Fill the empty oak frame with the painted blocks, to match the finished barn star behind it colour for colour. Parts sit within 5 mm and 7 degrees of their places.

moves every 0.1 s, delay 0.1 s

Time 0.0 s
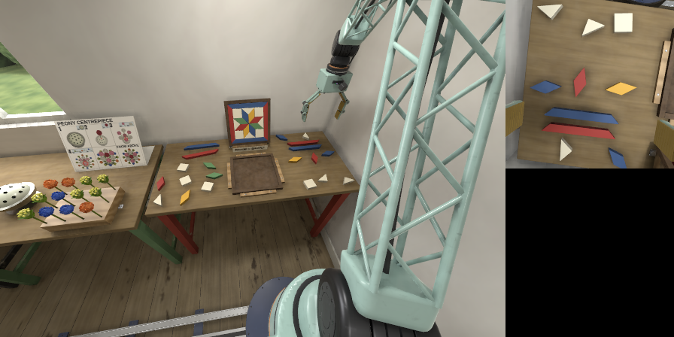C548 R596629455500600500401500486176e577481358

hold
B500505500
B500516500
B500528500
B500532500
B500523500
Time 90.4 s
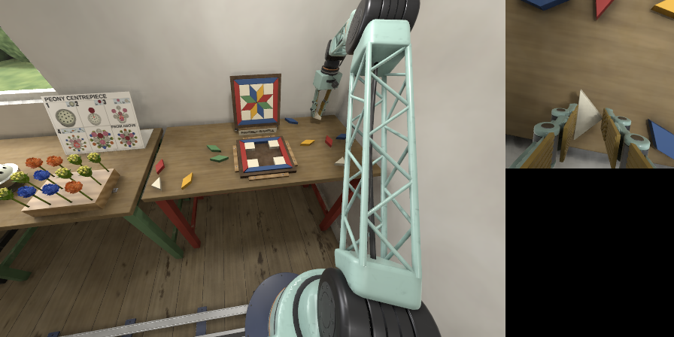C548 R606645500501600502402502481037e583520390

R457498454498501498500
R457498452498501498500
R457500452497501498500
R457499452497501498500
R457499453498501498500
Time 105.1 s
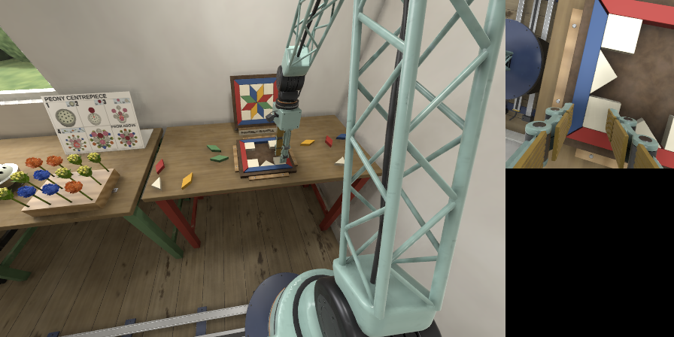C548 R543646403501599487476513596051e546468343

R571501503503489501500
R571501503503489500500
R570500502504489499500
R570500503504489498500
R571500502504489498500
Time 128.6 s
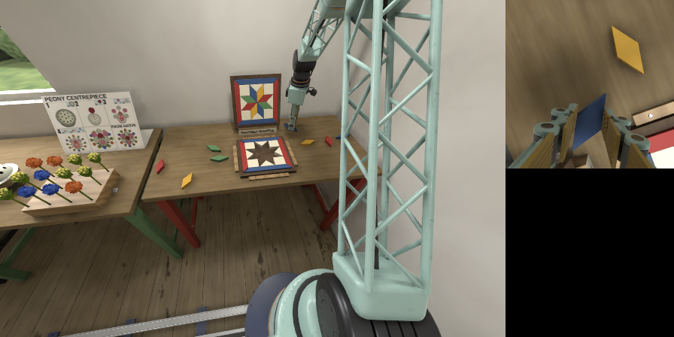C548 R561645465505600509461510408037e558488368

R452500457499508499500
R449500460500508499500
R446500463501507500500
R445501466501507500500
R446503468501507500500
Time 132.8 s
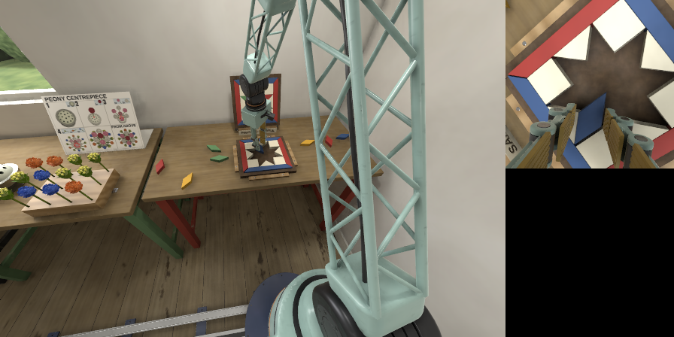C548 R514650431510599514441517421046e527474348

R463493502497491501500
R449499503495488501500
R440500503494485501500
R435501504495483502500
R435502503495483503500
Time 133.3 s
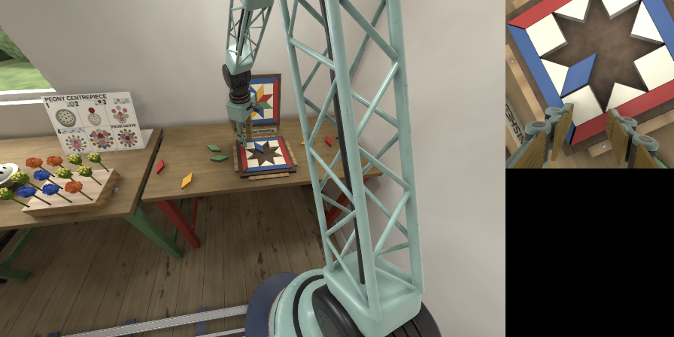C548 R492645432508599509457511411052e517477348

R435504503495483504500
R436508503495484504500
R445511503496486504500
R456512502498489504500
R473512502499493504500
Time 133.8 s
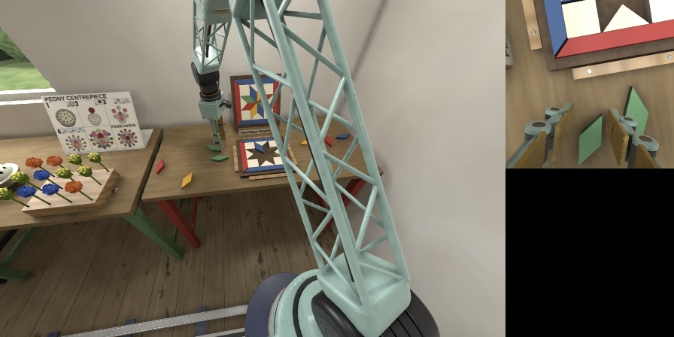C548 R459648434504600501485502401052e500488353

R486509501500496503500
R496505501
hold
R501500500500500502500
hold
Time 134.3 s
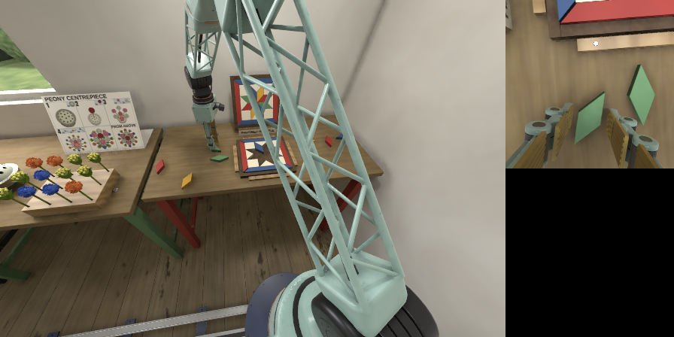C548 R451652434501600500492500400052e495492355

hold
R500505500
R500509500
R500512500
R500510499
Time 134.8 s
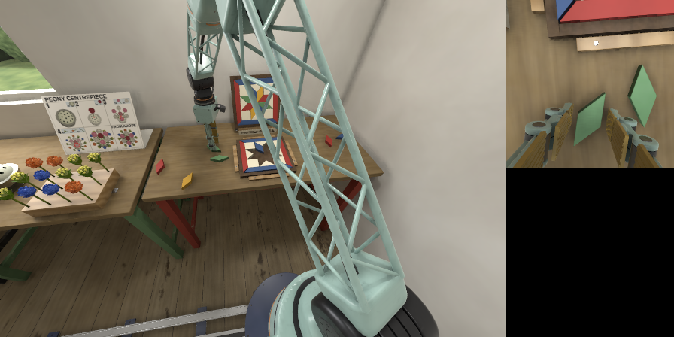C548 R451654434500600500492500400052e496493356

R500507500
hold
hold
R500500500500500500460
R500500500500500500460
R500500500500500500460
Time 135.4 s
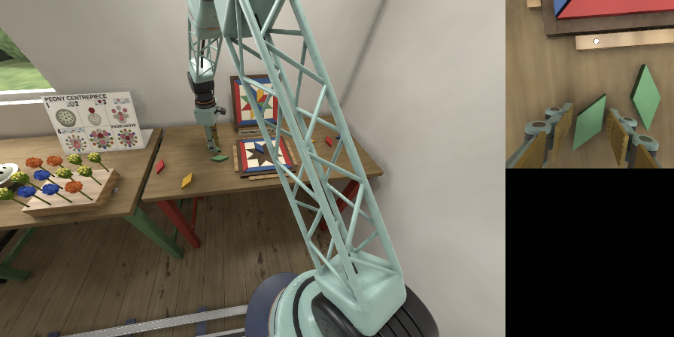C548 R451657434500600500492500400052e495494357

hold
R500500500500500500460
R500500500500500500490
R500500500500500500490
R500500500500500500490
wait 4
R500494500
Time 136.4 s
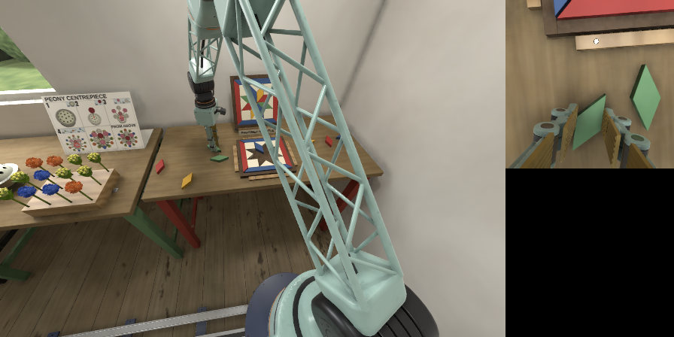C548 R451656434500600500492500400037e495494357

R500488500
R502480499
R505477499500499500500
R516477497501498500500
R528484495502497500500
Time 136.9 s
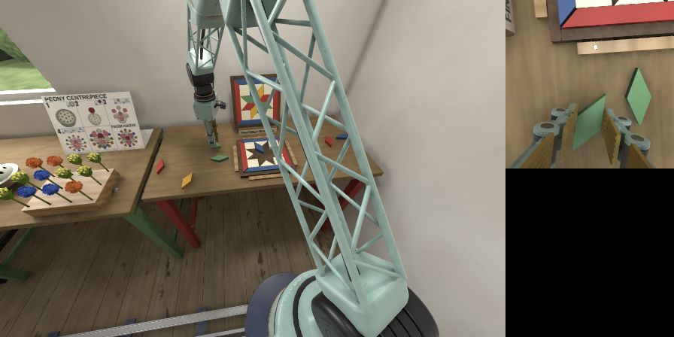C548 R453648434500600501493501400037e497490354

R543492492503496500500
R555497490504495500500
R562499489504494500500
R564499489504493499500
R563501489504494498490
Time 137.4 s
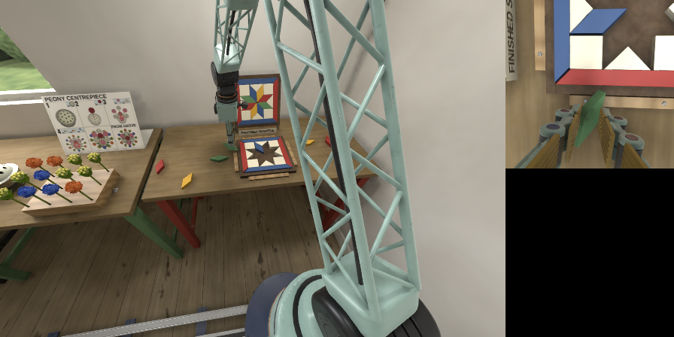C548 R480645429497600508503509400028e513477347

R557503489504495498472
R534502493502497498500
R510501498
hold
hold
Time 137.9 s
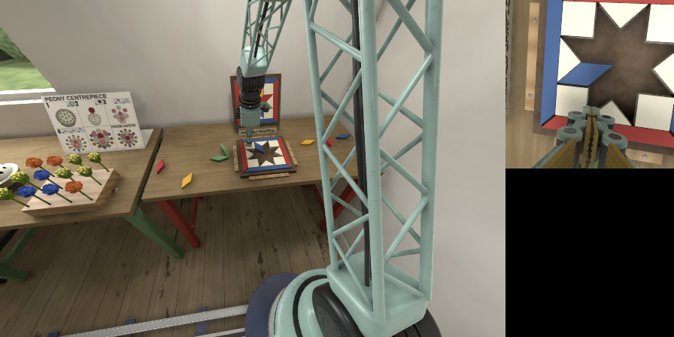C548 R499645425497599513509514401000e526471342

R500496500500500500540
R501492500500500501540
R501487499496500500540
R499486500492500498540
R500487500491500497540
